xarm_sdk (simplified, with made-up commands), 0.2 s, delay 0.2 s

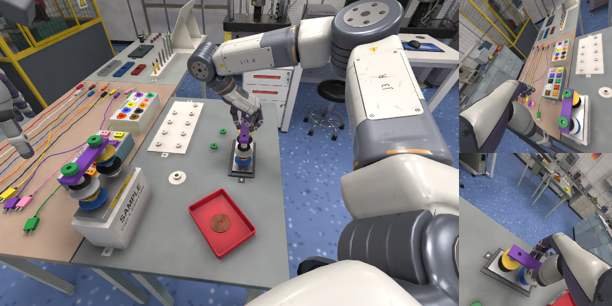R 512 -390 143, 0 0 -100, -66 -75 0, 22, tips 15 28 124, 24 65 125, 6 65 125, -10 42 56, -22 42 51. L 524 63 328, 0 0 -100, -100 0 0, 96, tips 15 12 123, 21 -106 124, 4 -106 125, -13 -107 122, -28 -104 102. Base. Head -36 45. Camera 116 -48 538, 58 -42 -70, -58 -81 0
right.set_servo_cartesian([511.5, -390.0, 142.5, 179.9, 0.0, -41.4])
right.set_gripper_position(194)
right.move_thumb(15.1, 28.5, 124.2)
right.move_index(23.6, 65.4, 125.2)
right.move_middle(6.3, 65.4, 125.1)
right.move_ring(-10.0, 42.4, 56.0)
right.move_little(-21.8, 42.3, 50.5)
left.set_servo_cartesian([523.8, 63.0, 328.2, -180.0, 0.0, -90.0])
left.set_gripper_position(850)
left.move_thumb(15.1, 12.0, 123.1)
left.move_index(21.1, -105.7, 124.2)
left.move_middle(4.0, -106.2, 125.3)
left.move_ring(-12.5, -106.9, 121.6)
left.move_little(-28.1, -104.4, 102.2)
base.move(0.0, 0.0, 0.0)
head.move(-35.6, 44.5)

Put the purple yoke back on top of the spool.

right.set_servo_cartesian([511.1, -389.9, 137.6, 179.9, 0.0, -41.4])
right.set_gripper_position(63)
right.move_thumb(16.4, 43.0, 120.2)
right.move_index(22.6, 57.7, 123.1)
right.move_middle(6.3, 58.6, 123.1)
right.move_ring(-10.2, 42.6, 55.8)
right.move_little(-21.4, 42.3, 50.5)
left.set_servo_cartesian([523.8, 63.2, 328.2, -180.0, 0.0, -90.0])
base.move(-0.1, 0.0, 0.0)
